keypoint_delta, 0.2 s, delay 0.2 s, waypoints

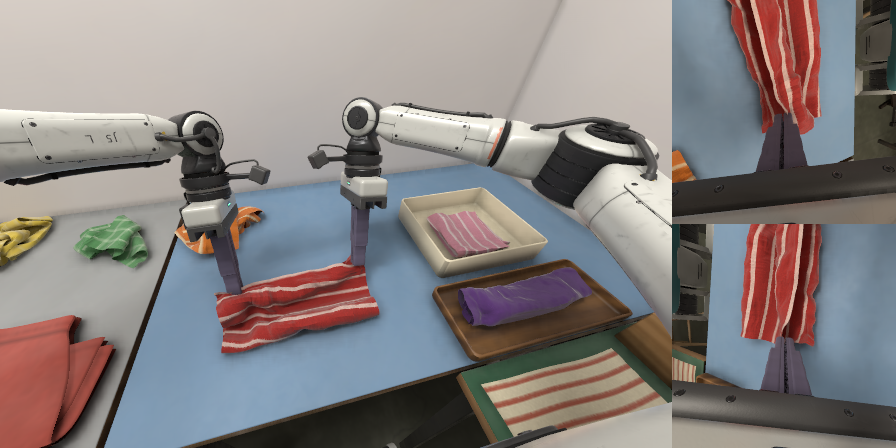R 44 380 320, -2 92 -40, -23 39 89, 2. L -184 379 253, 9 92 -38, 21 -39 -90, 2. Base. Head -15 42. Camera 437, 0 67 74, 100 0 0

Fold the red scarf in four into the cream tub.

R496525510501497497504495488 L497525510500498496502496488 B500500500 E496500
